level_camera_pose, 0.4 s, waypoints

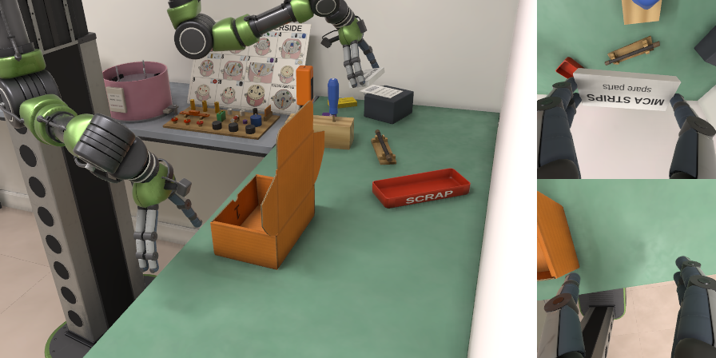R -204 573 828, 18 98 -10, -46 0 -89, 126, tips 0 -76 146, 12 74 147, -12 74 147. L 237 469 1419, 36 91 -22, 48 2 88, 125, tips 0 71 146, 12 -71 147, -12 -70 147. Base. Camera 696, -2 48 88, 100 5 0
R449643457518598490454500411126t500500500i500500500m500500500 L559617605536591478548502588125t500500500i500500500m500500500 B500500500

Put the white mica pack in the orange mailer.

L536619570534591476552503585110t500490503i500507502m500510503
